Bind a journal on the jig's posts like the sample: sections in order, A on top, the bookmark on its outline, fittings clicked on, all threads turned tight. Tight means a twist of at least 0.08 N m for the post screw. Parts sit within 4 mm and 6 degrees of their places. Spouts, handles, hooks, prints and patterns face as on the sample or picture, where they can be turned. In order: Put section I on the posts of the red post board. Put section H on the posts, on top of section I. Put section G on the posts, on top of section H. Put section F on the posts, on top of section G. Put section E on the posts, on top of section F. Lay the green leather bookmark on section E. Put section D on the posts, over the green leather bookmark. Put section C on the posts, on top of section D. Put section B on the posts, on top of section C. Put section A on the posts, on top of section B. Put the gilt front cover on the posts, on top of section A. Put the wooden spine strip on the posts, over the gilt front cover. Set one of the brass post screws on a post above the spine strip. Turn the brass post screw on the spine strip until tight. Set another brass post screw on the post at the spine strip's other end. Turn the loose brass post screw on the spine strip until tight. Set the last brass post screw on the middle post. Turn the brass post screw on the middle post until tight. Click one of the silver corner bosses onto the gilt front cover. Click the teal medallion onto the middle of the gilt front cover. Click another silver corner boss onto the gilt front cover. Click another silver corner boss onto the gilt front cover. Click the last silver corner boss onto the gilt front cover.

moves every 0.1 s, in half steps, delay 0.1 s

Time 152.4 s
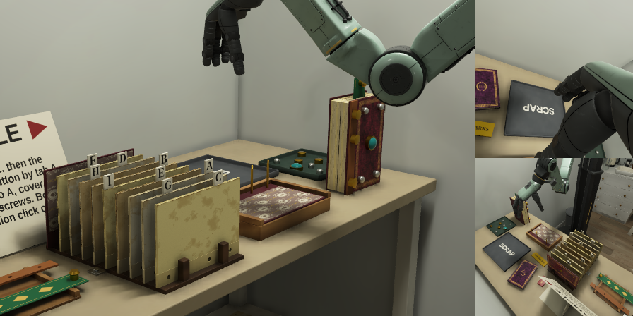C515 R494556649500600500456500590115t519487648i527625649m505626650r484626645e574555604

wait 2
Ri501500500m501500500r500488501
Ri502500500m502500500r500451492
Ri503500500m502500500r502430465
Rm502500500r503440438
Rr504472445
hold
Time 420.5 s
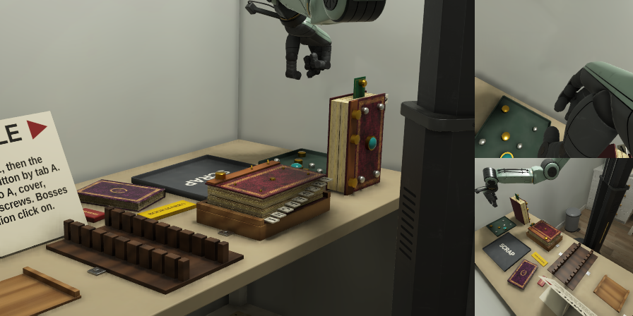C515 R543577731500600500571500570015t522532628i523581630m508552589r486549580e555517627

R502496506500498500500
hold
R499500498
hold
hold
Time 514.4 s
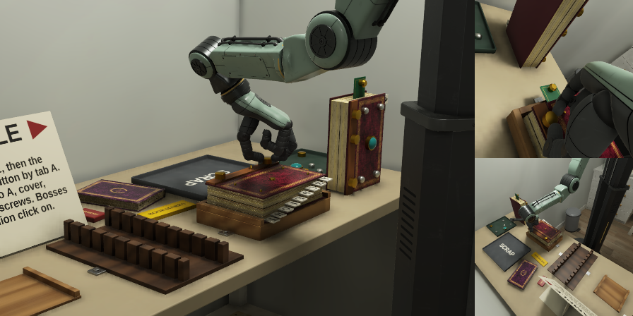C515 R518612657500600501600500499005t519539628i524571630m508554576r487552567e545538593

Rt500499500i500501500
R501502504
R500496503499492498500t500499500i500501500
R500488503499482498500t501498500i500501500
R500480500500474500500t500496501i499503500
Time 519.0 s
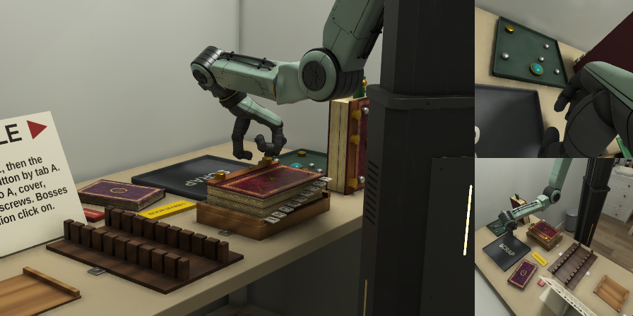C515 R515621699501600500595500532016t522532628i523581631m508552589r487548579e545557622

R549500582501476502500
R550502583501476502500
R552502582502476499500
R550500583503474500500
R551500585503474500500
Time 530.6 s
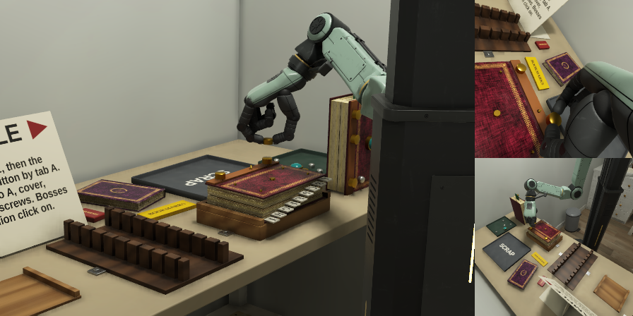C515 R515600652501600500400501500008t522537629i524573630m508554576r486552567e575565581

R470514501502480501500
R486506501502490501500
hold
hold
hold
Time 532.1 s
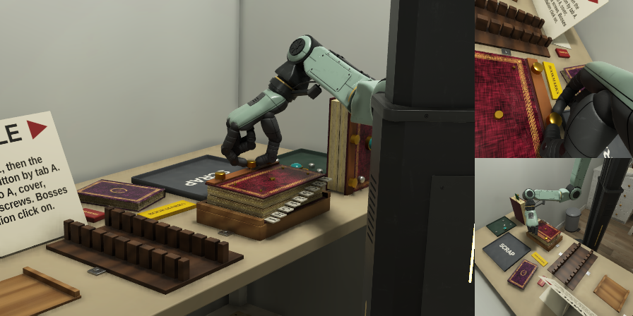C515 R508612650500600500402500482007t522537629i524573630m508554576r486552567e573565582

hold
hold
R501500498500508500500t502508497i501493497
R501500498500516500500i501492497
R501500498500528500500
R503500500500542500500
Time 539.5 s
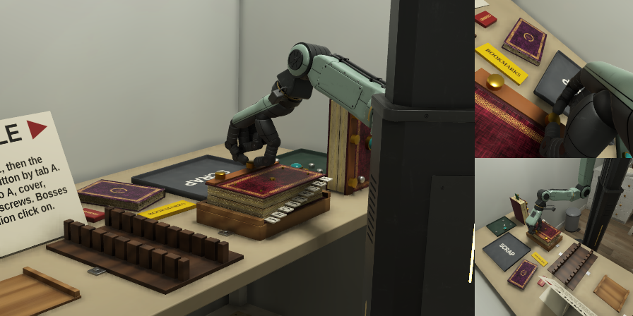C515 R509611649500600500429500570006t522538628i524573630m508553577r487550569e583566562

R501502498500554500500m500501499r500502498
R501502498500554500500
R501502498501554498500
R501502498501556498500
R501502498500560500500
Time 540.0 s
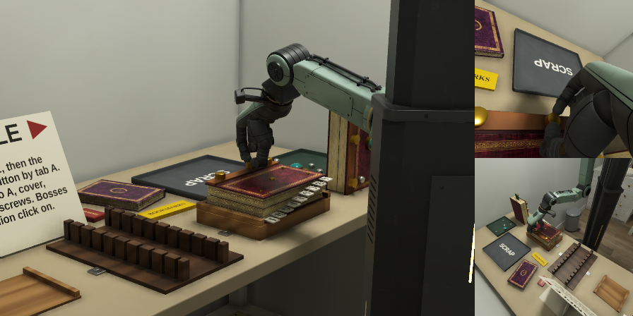C515 R509611649500600500468500595006t523538628i524573630m508554576r487552567e584566562

R501502498500562500500
R500502497500558500500
R500502497500550500500
R501502498498536499500
R500502500498524499500
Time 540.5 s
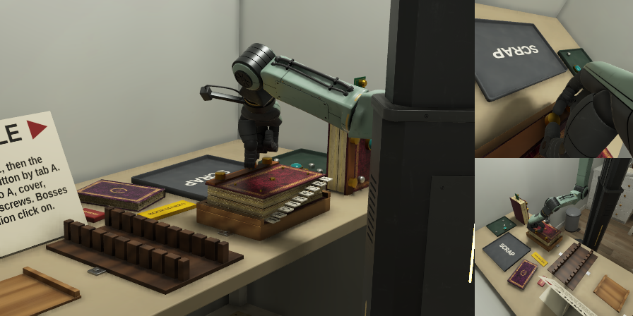C515 R510611649500600501525499597006t523538628i524573630m508554576r487552567e575566569

R500502500500512500500
R500502500500504500500
hold
hold
Rt501504499i501495498
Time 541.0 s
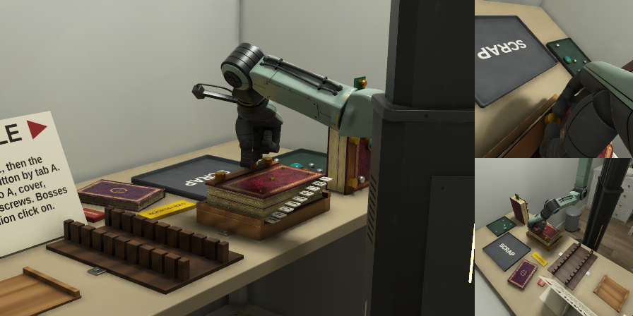C515 R510611649500600500533499594008t523537628i524574630m508554576r487552567e574566570

Rt500501500i500499500
Rt500499500i500501500
hold
Rt500499500i500501500
Rt500498500i500501500
Rt500497501i500502500
Rt500497500
R500500500500498500500t500499500
R500500500500494500500t500501500i499502500m500499505r500498505
R500500500500488500500m500500507r500498506
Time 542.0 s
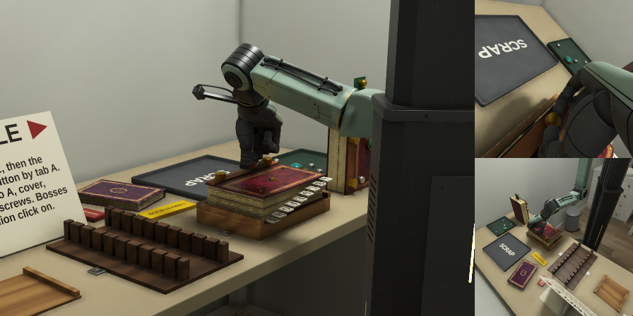C515 R510611649500600500531500595012t522534628i524577630m508554577r487552568e574566570

R500498500500476500500m500500507r500499506
R502498501500462500500m500500507r500499507
R502500501500448500500m500499506r500499506
R499500502500440500500m500499505r500498505
R499500502502440501500
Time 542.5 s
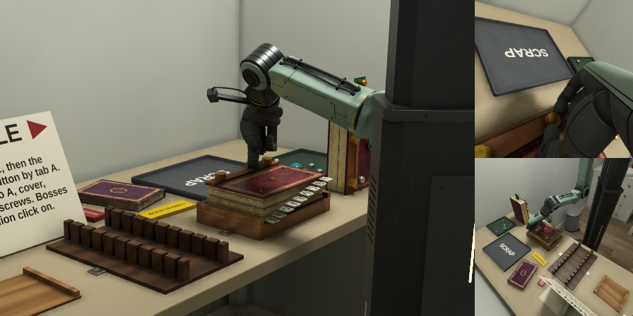C515 R510611649501600500498500600012t522535628i523578630m508553587r487549578e580566566

R499500502500442503500
R499500502500442503500
R500500503502444501500
R500500503500446500500
R499500502500446500500
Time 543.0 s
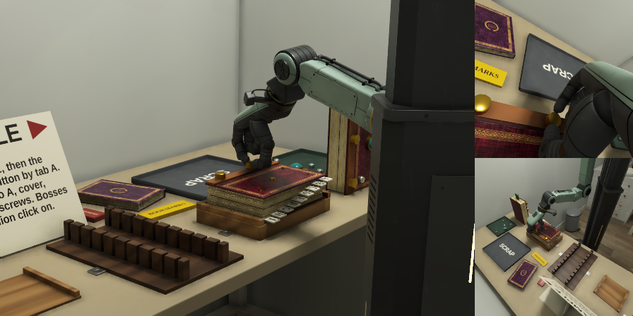C515 R509611649500600501446500584011t522535628i523578630m508553589r487548579e584566561

R499500502500446500500
R500500500500446500500
R499500502500444500500
R499500502500440500500
R497500500499436502500
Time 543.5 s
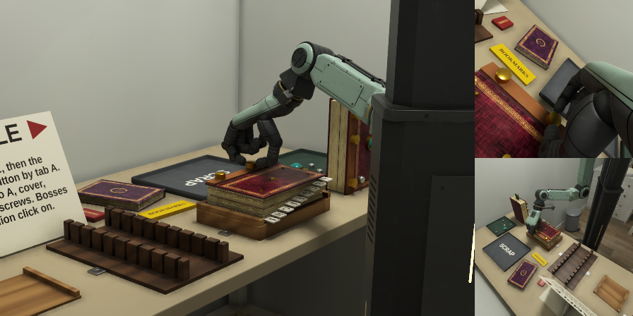C515 R509611650500600501411500545011t522535628i523578630m508553589r487548579e581566565

R497500500498432499500
R497500500498424499500
R500500500498428499500
R500500500498442499500
R500500500498458499500
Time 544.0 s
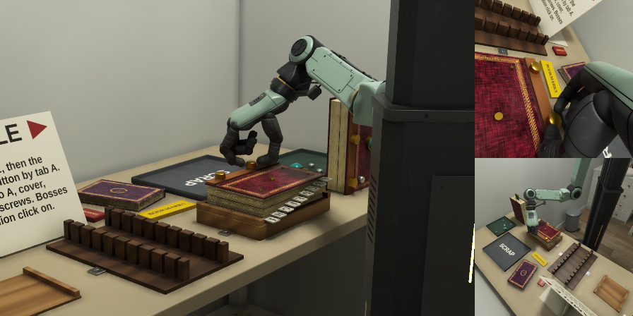C515 R508611650499600501402500481011t522535628i523578630m508553589r487548579e574565581

R498498499498472499500
R498498499498484499500
R500500500
hold
R500500500500500500500
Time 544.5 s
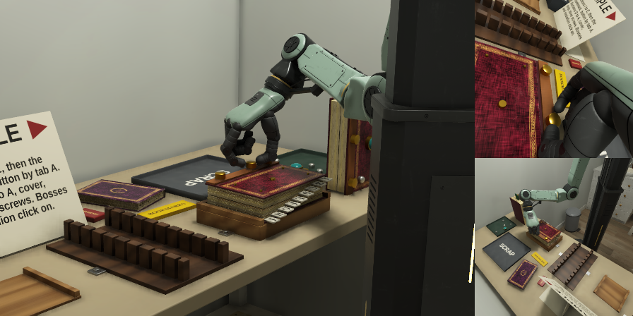C515 R508611649500600500407500463011t522535628i523578630m508553589r487548579e570563588

R500500500
hold
Rt500503500i501497500
Rt500505500i501495500
hold
R500500500500502500500t500498500i500495500
R498502499500508500500t500501499i500498499
R500502500500514500500t501504497i501495497m500500496r500501497
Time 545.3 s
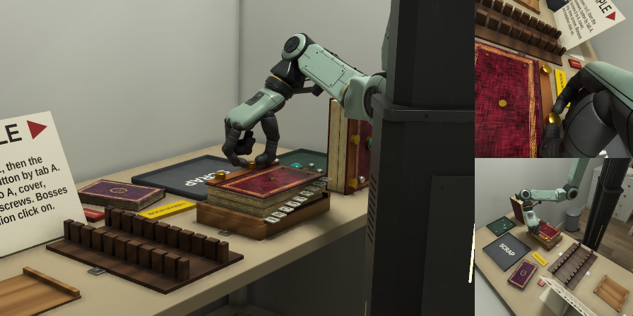C515 R508611649500600500407500463007t522537629i524574631m508553589r487548579e570563588

R502500501502524501500t501509496i501493496r500500496
R503500500502536501500t501508497i501494497m500500496
R503500500500550500500t501508497i501493497m500500496r500500497
R503500500500566500500t501508498m500500496r500500497
R503502500500572500500i501492497m500500496r500500497
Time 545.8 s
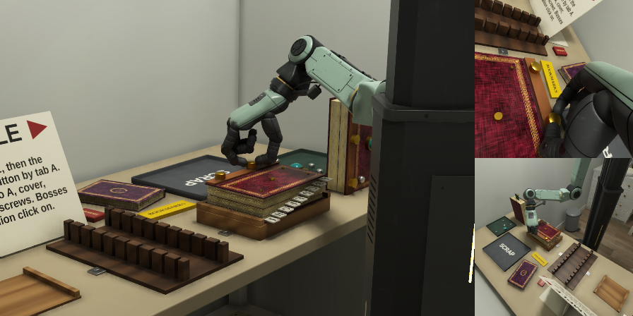C515 R508611650500600500400500498006t522538628i524573630m508553583r487548575e575566576

R501502498500570500500m500500496r500501497
R501502498502568501500r500501497
R501502498503562500500m500500497r500501497
R501502498501556498500
R501502498500554500500m500501497r500501498
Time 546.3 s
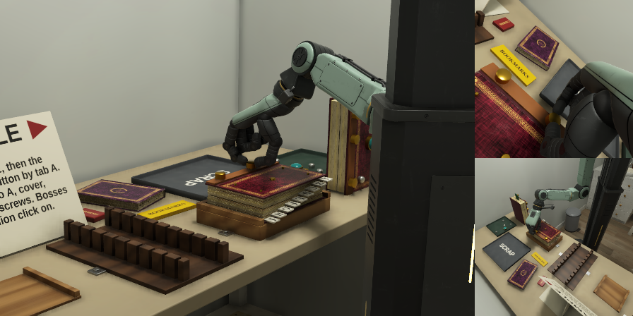C515 R509611649500600500419500558006t522538628i524573630m508553578r487549570e582566563

R501502498502554501500
R501502498501554498500
R501502498501554498500r500502499
R501502498500554500500
R501502498500554500500
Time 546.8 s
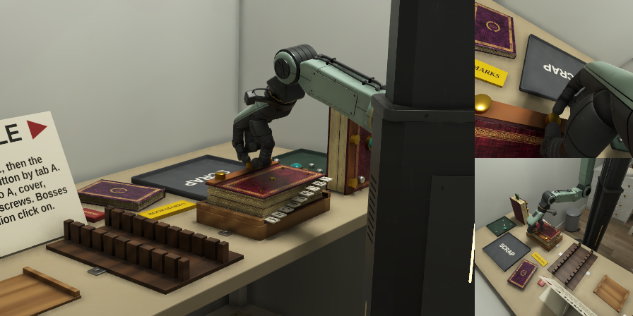C515 R509611649501600501454500589006t522538628i524573630m508554575r487551568e584566561

R501502498500558500500
R501502498500562500500
R500502497500560500500
R498502499498554499500
R500502500498544499500
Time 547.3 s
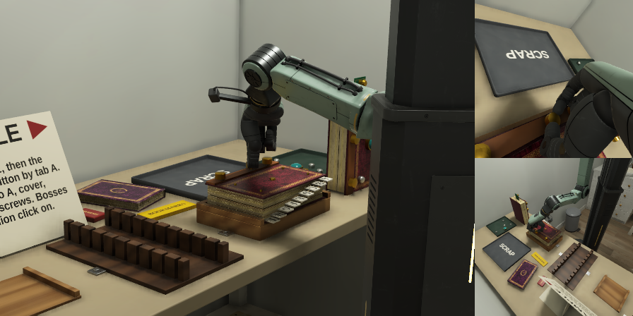C515 R509611649500600501508499600006t522538628i524573630m508554575r487552567e580566566

R500502500500530500500
R500502500500518500500
R500502500498508499500
hold
hold
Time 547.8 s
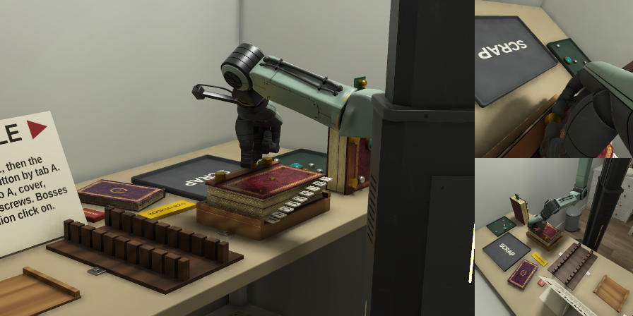C515 R509611649500600501533499594006t522538628i524573630m508554575r487552567e574566570

Rt501504499i501495498
Rt500501500i500499500
Rt500499500i500501500
hold
Rt500499500i500501500
Rt500499500i500501500
Rt500497501i499503500
Rt500497500
hold
Rt500500499m500499505r500498504
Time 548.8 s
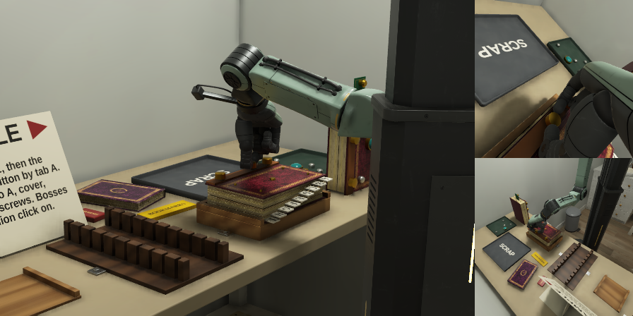C515 R509611649501600500533500594012t522534629i523577631m508554575r487552567e574566570

Rt500501500m500499507r500497507
R500500500500496500500m500500507r500497508
R500500500500486500500m500500507r500499507
R500500500500474500500m500500507r500499505
R502498501500462500500
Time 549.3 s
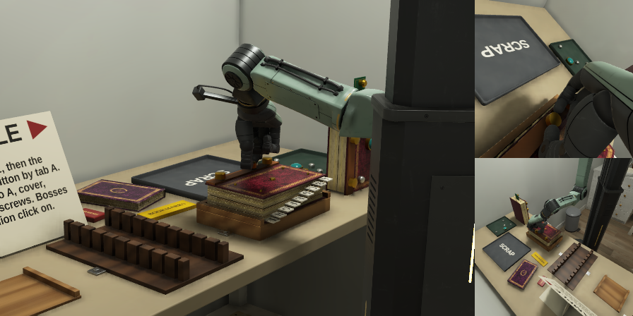C515 R509611649501600500528500596012t522535628i523578631m508553584r487549576e575566570

R502500501500450500500r500500502
R500500503502440501500m499500501
R499500502500438503500
R500500500500442503500m500500501
R499500502502444501500
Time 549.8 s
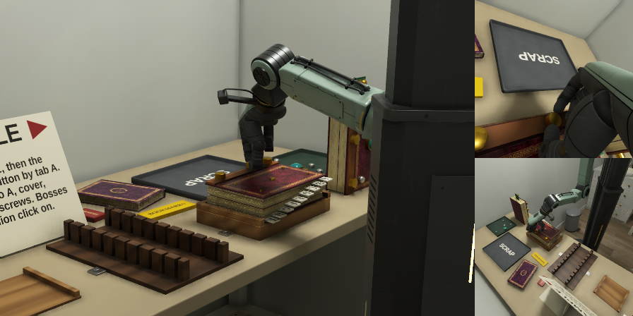C515 R509611649501600500475500597011t522535628i523578631m508553589r487549580e584566562

R499500502500446500500
R500498503500446500500
R500500503500446500500
R499500502500446500500
R500500500499444502500
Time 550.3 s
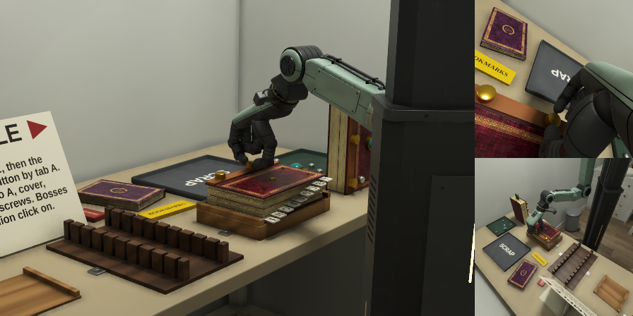C515 R509611649501600501430500571011t522535628i523578631m508553590r487549580e583566562

R499500502499442502500
R497500500500440500500
R497500500500438500500
R499500502500432500500
R500500500498424499500
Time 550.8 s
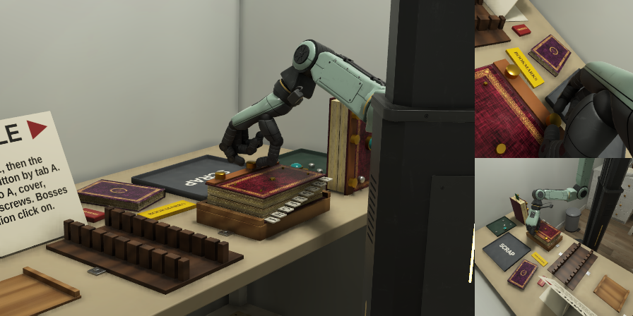C515 R508611649500600501402499521011t522535628i523578631m508553590r487549580e577566573

R498500499498428499500
R497500500498442499500
R500500500498458499500
R500500500498472499500
R500500500500484500500
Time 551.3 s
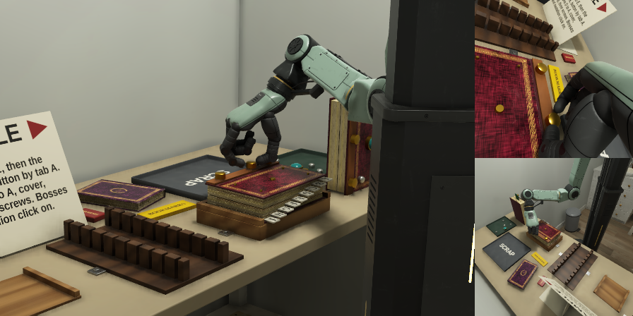C515 R508611649499600501406500467011t522535628i523578631m508553590r487549580e571564587

hold
hold
R500500500498500499500t500501501i500498500
Rt500505500i501495500
R500500500500502500500i501495500
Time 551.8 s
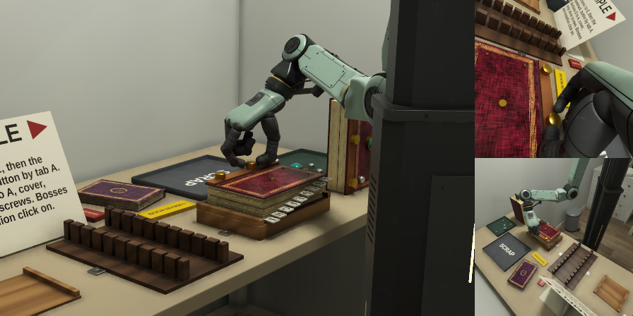C515 R508611649499600500407500463011t522535629i523578631m508553590r487549580e570563588

R500500500500506500500t500499500i501495500
R500500500500510500500t500500499i500498499
R500500500500518500500t501504498i501495497m500500497r500500498
R500500500500530500500t501508497i501493496m500499496r500500496
R503500500500542500500t501509496i501493496
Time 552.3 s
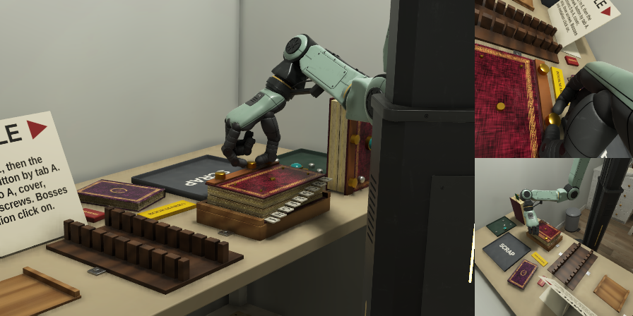C515 R508611649500600500404500473007t522537628i524573630m508553588r487549579e572564584

R503500500500558500500t501509497i501492497m500500496r500500496
R503500500500570500500m500500496r500500497
R503500500502572501500m500500496r500500497
R503500500503570500500m500500496r500501497
R503500500501564498500
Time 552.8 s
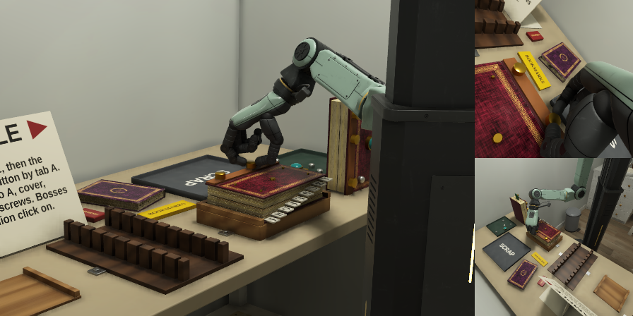C515 R508611650500600500403500525006t522538628i524573631m508552582r487549573e578566571

R501500498500558500500m500500496r500501497
R501500498502556501500
R501502498503554500500m500501497r500501497
R501502498501554498500
R501502498500554500500
